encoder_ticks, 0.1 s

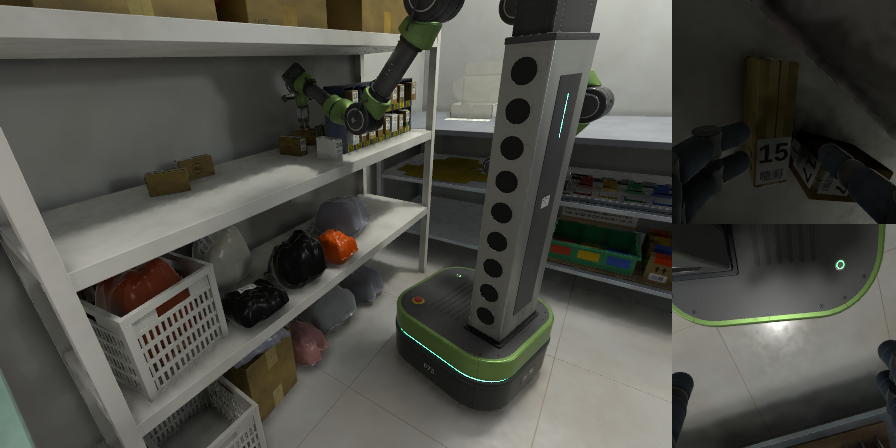R joints -5 -45 100 3 -95 4, 32 -219 525, 0 0 -100, 100 0 0, 126, tips 0 -75 146, 12 74 147, -12 74 147. L joints 11 31 88 46 -78 134, 721 230 916, 25 -23 -94, 70 -63 35, 48, tips 0 33 145, 12 -32 147, -12 -31 147. Torso joints 527. Base. Camera -560 1020 1114, 74 -53 -41, -60 -80 -6
1994,1540,3181,2083,969,2093,126,0,-75,146,12,74,147,-12,74,147,2176,2404,3049,2566,1162,3577,48,0,33,145,12,-32,147,-12,-31,147,527,0,0,2048

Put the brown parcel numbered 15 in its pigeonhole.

1994,1540,3181,2083,969,2093,126,0,-75,146,12,74,147,-12,74,147,2175,2387,3029,2568,1191,3554,48,0,32,146,12,-32,147,-12,-31,147,527,0,0,2048
